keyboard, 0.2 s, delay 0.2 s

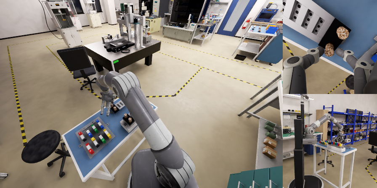R -295 731 571, 0 100 0, -22 0 -97, 28, tips 0 -27 176, 30 124 157, 0 25 178, -30 123 159. Base. Camera 810, 0 72 70, 100 0 0

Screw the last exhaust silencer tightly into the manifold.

> s1 q7
